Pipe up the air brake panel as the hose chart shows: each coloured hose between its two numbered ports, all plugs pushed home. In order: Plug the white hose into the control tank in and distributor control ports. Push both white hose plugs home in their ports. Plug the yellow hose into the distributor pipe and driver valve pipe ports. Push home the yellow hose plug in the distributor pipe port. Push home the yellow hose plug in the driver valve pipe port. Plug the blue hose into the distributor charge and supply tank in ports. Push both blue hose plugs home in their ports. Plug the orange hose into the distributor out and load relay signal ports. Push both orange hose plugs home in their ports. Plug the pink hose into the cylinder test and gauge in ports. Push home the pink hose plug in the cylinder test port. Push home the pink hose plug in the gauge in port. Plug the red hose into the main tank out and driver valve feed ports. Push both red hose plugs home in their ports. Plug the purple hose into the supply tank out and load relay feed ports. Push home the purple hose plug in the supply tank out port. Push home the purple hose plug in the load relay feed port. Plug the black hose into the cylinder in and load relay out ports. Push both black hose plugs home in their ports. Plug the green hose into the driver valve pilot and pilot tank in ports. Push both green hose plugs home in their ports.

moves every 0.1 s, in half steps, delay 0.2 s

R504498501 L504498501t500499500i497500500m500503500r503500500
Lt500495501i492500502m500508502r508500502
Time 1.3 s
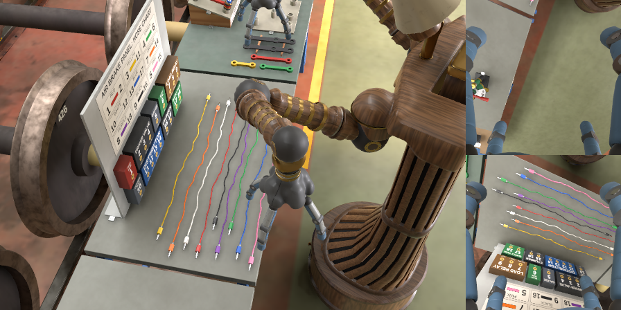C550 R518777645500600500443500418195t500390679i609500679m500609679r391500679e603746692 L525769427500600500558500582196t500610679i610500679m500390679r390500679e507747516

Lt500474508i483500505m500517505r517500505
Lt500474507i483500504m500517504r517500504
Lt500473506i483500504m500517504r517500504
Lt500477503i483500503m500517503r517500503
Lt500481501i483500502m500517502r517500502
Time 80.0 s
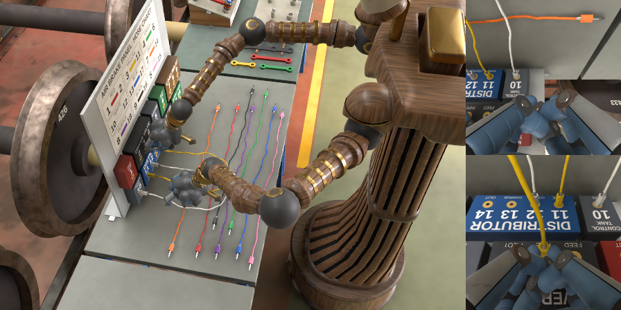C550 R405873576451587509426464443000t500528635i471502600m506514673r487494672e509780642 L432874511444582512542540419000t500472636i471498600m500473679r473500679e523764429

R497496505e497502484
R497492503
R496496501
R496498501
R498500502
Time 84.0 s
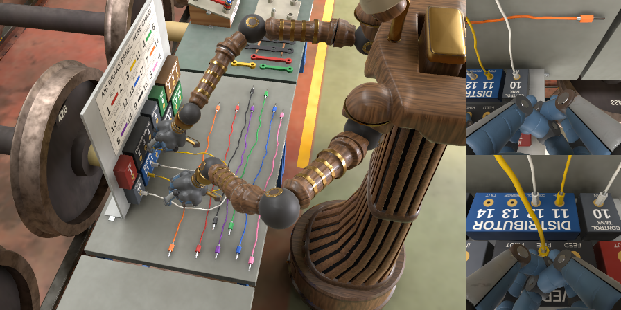C550 R409873575444582512429459443000t500528636i471502600m500525678r475500679e509777644 L431874512444582512542540419000t500472634i471498601m500473679r473500679e523764429

R506500501
hold
hold
Rm500493500r507500500
hold
Rm500491498r507500500
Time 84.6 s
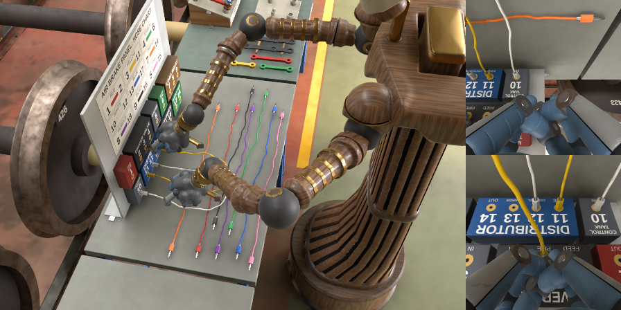C550 R411874575444582512429460443000t500528635i471502600m500525678r475500679e509776645 L431874511444582512542540419000t500472636i471498600m500473679r473500679e523764429

Rm500489496r507500499
Rm500489495r507500499
Rm500489495r507500499
Rm499489495
Rt500507487m499489495r505500499
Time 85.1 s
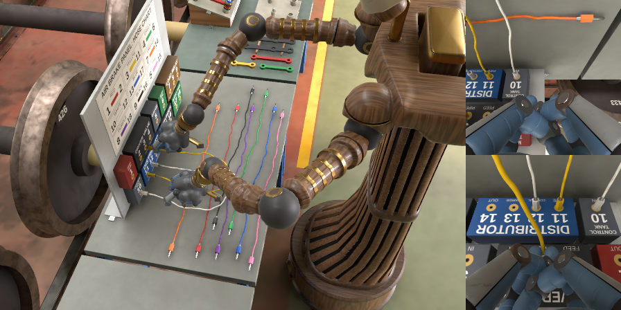C550 R411874575444582512429460443000t500527635i471502601m501515677r485500680e509776645 L431874511444582512542540419000t500472634i471498600m500473679r473500679e523764429

Rm499488495
Rm499488494
hold
Rm499487493
R502498502
R497498503
R489496504
R485496507t500507487
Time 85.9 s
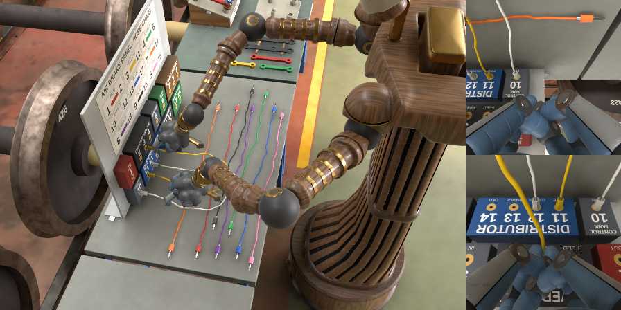C550 R411874575444582512429460443000t500527635i471501601m501514677r487499680e509776645 L431874511444582512542540419000t500472634i471498600m500473679r473500679e523764429

R484496510
R482494510t500507486m496489495r500505500
R480494510m495489495r498510501
R480494512t500508488r495511503
R479494515t500508488r492511505
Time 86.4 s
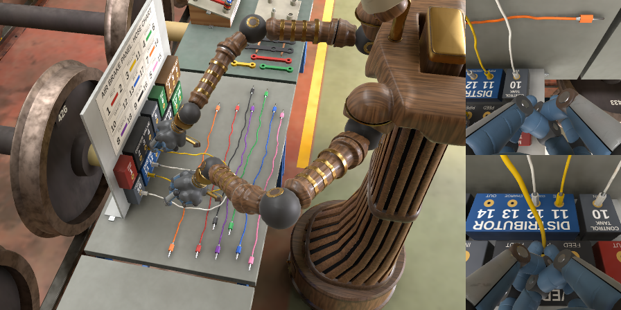C550 R408873575445582511429460442000t500527634i471501601m504512675r493494677e509778644 L432874511444582512542540419000t500472636i471498600m500473679r473500679e523764429

R477494515r491511506
R476494511t500507486r490511505
R475494509
R483498506r499507500
R488500509r498511500
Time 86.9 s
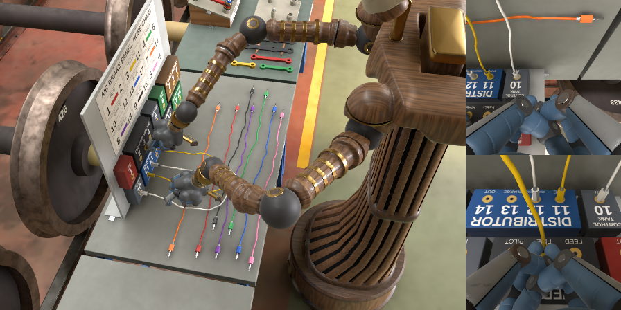C550 R405872576445583511429460442000t500527633i471501601m505511675r491495679e509779643 L432874511444582512542540419000t500472634i471498600m500473679r473500679e523764429

R492500510t500508488
R504502507t500508489r496511502e499502496
R513502503t500508488r495511503e499496496
R511500502t500507486r496511503
hold
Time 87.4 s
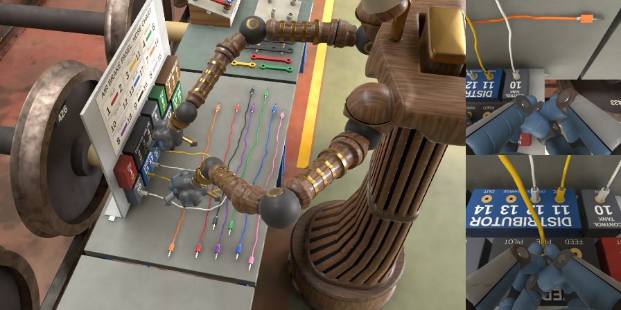C550 R405873576444582511429460443000t500527633i471502602m503512676r489496679e509779643 L431874511444582512542540419000t500472635i471498600m500473679r473500679e523764429

L504496501
hold
Rt500507488m500507501r493500501
hold
Rm500507500r493500501
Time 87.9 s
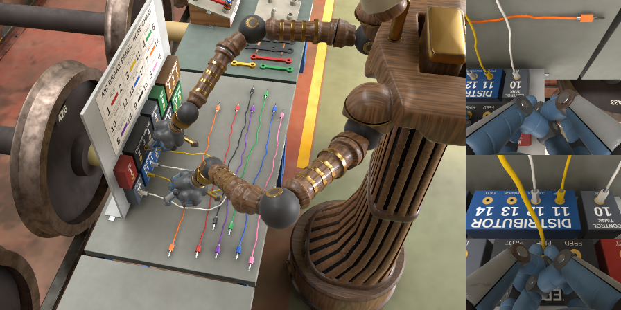C550 R406873576444582512429460443000t500527633i471501600m502514677r487499681e509778643 L431874511444582512542540419000t500472635i470498600m500473679r473500679e523764429

R501498504m500507500r493500500
Rt500506487m499507500r493500500
Rm497507500
Rm496507500r498500501
Rm498509501r500501500
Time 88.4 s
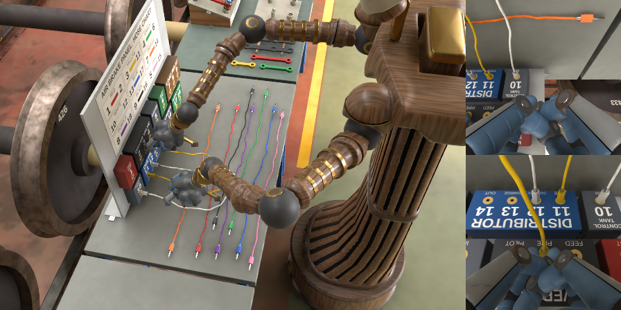C550 R406873576444582512429460443000t500527633i471502601m503521675r477498681e509778643 L431874511444582512542540419000t500472634i471498600m500473679r473500679e523764429

Rm500505502r499501499
Rm501501503r497501499
Rt500507488r497501499
Rt500507488m500498501r498501499
hold
R506496501 L504498501
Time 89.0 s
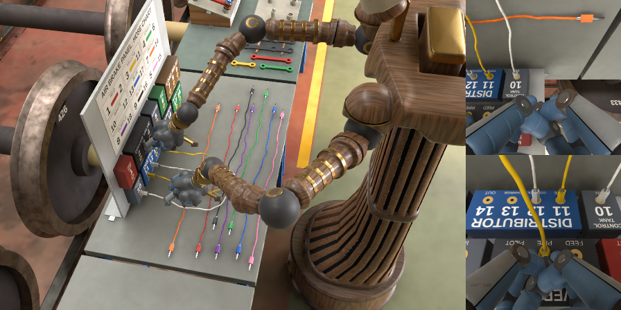C550 R406873576444582512429460443000t500527635i471502600m500528679r473500680e509778643 L431874511444582512542540419000t500472636i470498600m500473679r473500679e523764429

R520480500500502500500 L510502500500494500500
R540464496500504500500 L518504496500486500500
R566454492500512500500e503464503 L523506495500480500500
R586452492500522500500e503458497 L529508494500476502500
R597460496500528500500t500507487e503466493 L532510495500474502500
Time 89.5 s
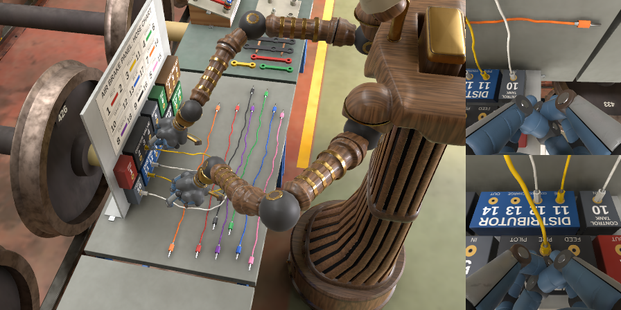C550 R412868576444582513427459445000t500528634i471502601m500528679r473500679e510774645 L434875510444582508548540422000t500472634i471498600m500473679r473500679e523766428

R600472501500534498500e501474487 L529512494498472500500
R599486516502538498500t500507487e502482489 L529512494498472500500
R596498531502538498500e502490498 L529512494498472500500
R592510546502536498500e502498512 L531512493500472500500
R584518560502534498500e503504522 L531510493500472500500
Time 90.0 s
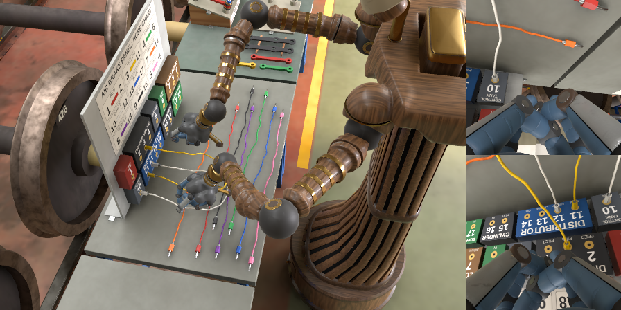C550 R439860577450582528415458468000t500528635i471502600m500528679r473500679e511763647 L442879507443582493566541437000t500472636i471498600m500473679r473500679e523774428

R578526569502532498500e504508530 L533512493498472498500
R573530574502530498500e506512536 L531512493498472498500
R571532575502528498500e506516540 L531512493498472500500
R571530575502528498500e506518540 L531512493498472500500
R571530575502530498500e507522541 L531512491500470500500
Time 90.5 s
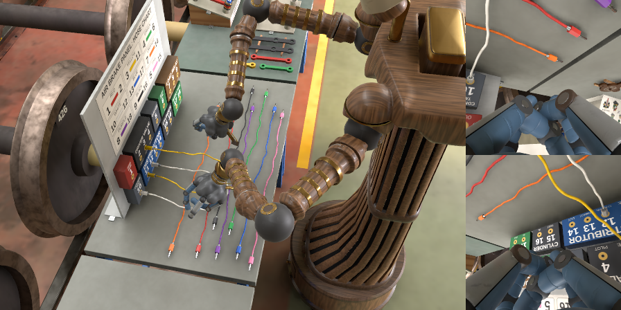C550 R460866595460582542409459495000t500528634i471502601m500528679r473500679e513763655 L450882504447582479580541457000t500472634i471498600m500473679r473500679e520782429

R571532575502530498500e509522543 L529512492500472500500
R571532575502528498500e512522545 L529512494498472498500
R571532575502528500500e514520546 L531512493498472498500
R569530575500528500500e516522546 L531512491498472500500
R569530575500528498500e519520549 L531514491498472500500
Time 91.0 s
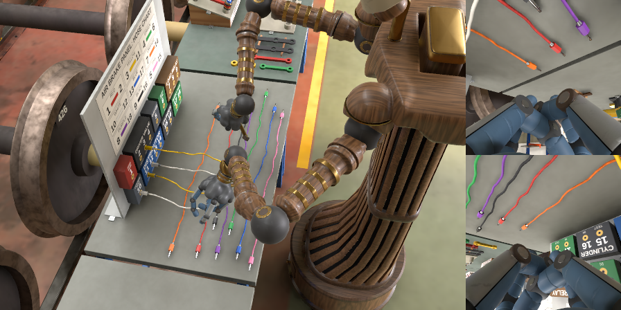C550 R480875616473582551411459519000t500528636i471502600m500528679r473500679e516767669 L458886501455582465589540480000t500472635i471498600m500473679r473500679e517790432

R569530575502528498500e521520553 L531514491500472500500
R569532575502528498500e523522550 L533516491500472500500
R571530575500528500500e528522555 L534518489498472500500
R569528573500528500500e531522557 L537520490498472500500e495532513
R569532573500528498500e532524556 L539524490500472498500e491518514
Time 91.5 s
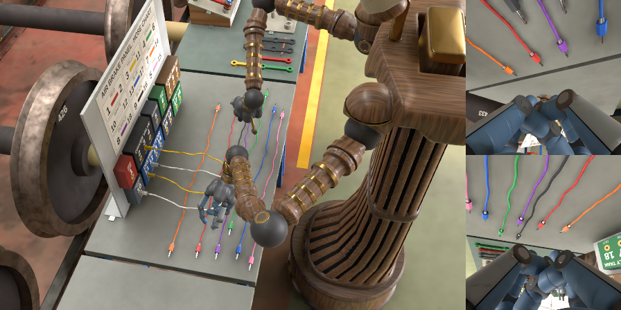C550 R499884637487582556419459542000t500528634i471502601m500528679r473500679e522772683 L467891498466582454591541505000t500472635i470498600m500473679r473500679e516799434

R569534573500528498500e536524556 L540528487500472498500e488504513
R566540572502526500500e538528553 L546534484498472500500e496518509
R564546568502524500500e539532551 L550542483498474500500e497518507
R561556565500524500500e539536547 L550546483500478500500e495508507
R556560560500522500500 L546544484500482500500e502516502
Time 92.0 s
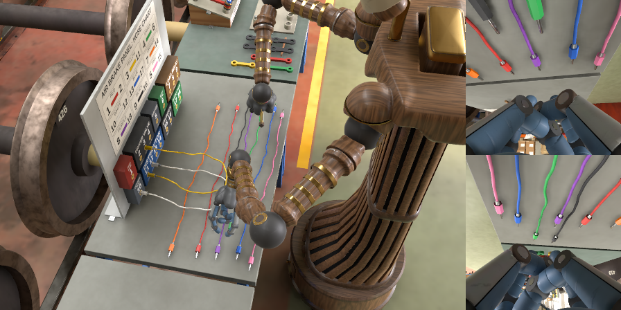C550 R518894657502582558432459561000t500528636i471502600m500528679r473500679e532778700 L479900494479582446587541529000t500472634i471498600m500473679r473500679e516805436

R546558552500518500500 L540540487500486498500e509526496
R537552541500514500500 L532532489500490498500
R527538529500510500500 L523522491500494500500
R520524516500506500500 L517516494502496500500
R510510508t500506487
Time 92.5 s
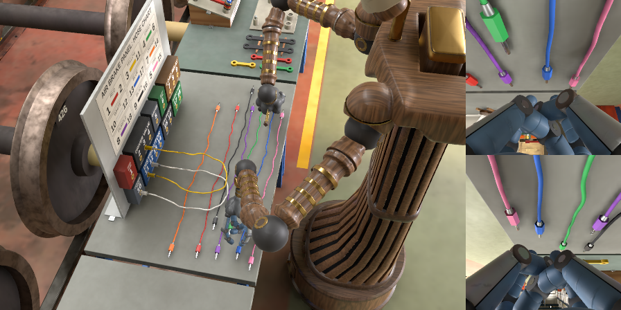C550 R531910671513582556444459572000t500528635i471502600m500528679r473500679e542788711 L489911489487581443582541540000t500472635i470498600m500473679r473500679e517810436

L502500500500500500500
R502500500
hold
L502498502
Rt500507487
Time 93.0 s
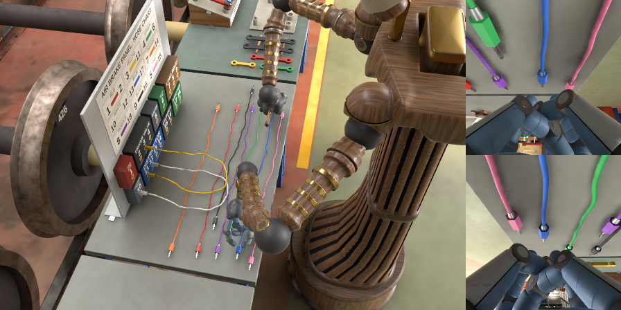C550 R533912673514582556445459573000t500527635i471502600m500528679r473500679e544791712 L491912489488582444582540541000t500472634i471498600m500473679r473500679e519812436

R500500500
hold
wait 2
R502522502498500500500e512530508 L503512503
R503542503498498500500e521556512 L503524505
R503542505t500507486e515552505 L504530507500502500500
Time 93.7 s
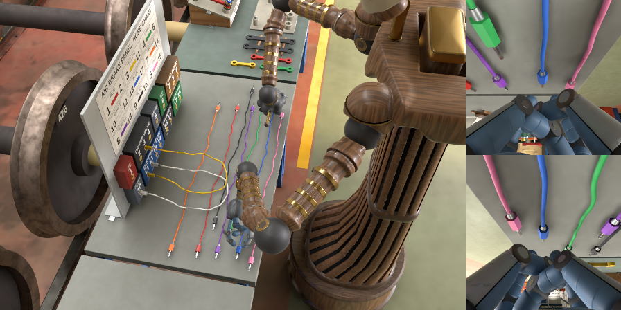C550 R532913672514582556445459573000t500528635i471502600m500528679r473500679e544791712 L491912489488582444582540541000t500472636i471498600m500473679r473500679e519812436

R503530503 L504532507
R502516500 L502526502
L502516500
L504508501
hold
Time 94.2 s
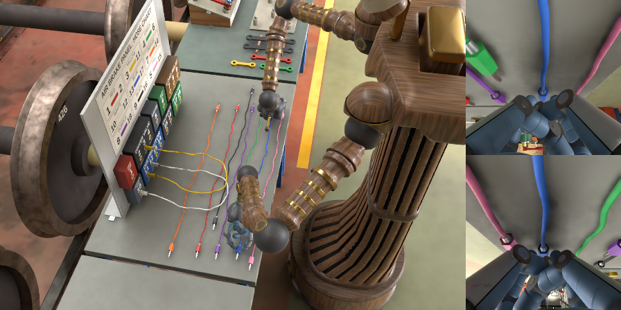C550 R532922673513582556444460573000t500528634i471502601m500528679r473500679e547801713 L491920490488582444582540541000t500472635i470498600m500473679r473500679e518817438

L502498500
hold
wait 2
Lm500507500r507500500
Lm500514494r515500493
Lm500515493r515500493
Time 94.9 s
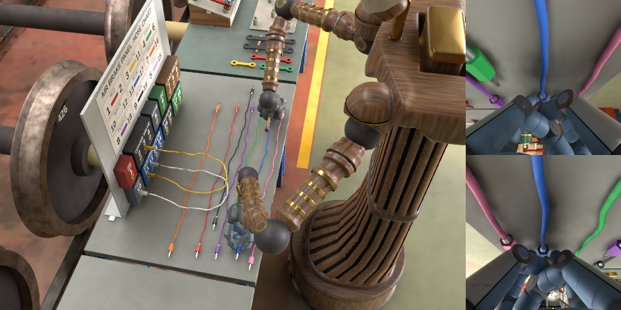C550 R532922673513582556444460573000t500528635i471502601m500528679r473500679e547801713 L491922490488582444582540541000t500472634i471498600m500473679r473500679e519818438

Lm499515492r515499492
Lm496514492r514496492
Lm493514491r514493491
Lm492513492r512492492
Lm492512493
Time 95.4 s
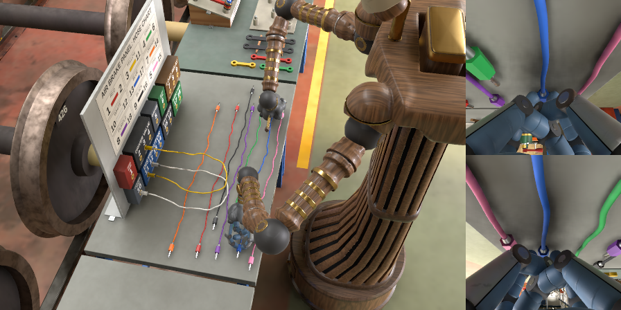C550 R532922673513582556444460573000t500528635i471502600m500528679r473500679e547801713 L491921490488582444582540541000t500472636i470498600m504483675r484504675e519817438

Lr511492493
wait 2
Rm500493500r507500500
Rm500486494r515500493
Rm500485493r515500493
Rm499485492r515500492
Rm496486492r514503492
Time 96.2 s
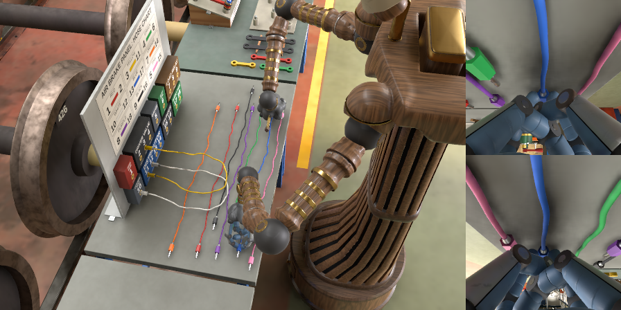C550 R532922673513582556444460573000t500528635i471502600m500522678r478500679e547801713 L491921490488582444582540541000t500472636i470498600m504484675r484504675e519817438

Rm493486492r514505492
hold
Rm492488493r512506493
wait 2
R502478500498498500500 L500478502500502500500e494484499
R500454500498494500500 L499452506500506500500e491470496
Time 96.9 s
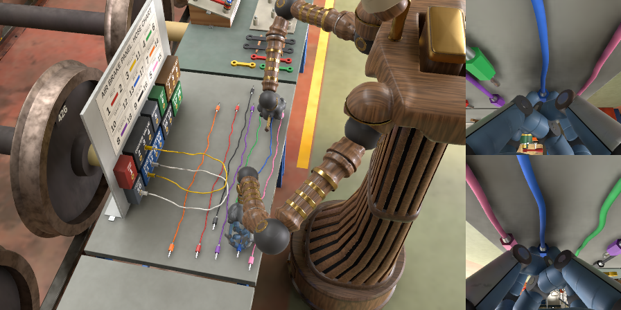C550 R532921673513582556444459573000t500528634i471502601m504517675r483497676e547801713 L491921490487582444582540541000t500472634i470498600m504484675r484504675e519818438

R492430500500490500500 L495428515500510500500e485456497
R483412497500486498500 L491412524502514500500e480446502
R473406498498482498500 L483406534502518498500e475446509
R465410497498478498500 L479408543500520498500e469450519
R458414497500476498500 L474412552500522498500e463448528
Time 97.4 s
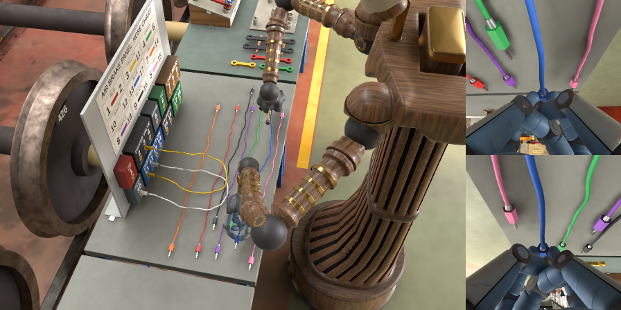C550 R530907673509583556439460568000t500528636i471502600m504516675r483496675e547789715 L489907494483582446585540535000t500472634i471498601m504484675r484504674e516808437

R456418497500476498500 L471416557500524498500e464450530
R454422495498476498500 L470422562502526498500e465452536
R452424494498472498500 L471426565502526498500e463444539
R451432492498468498500 L470430572502530498500e456418552
R451440492498468498500 L469438574502534498500e461416557
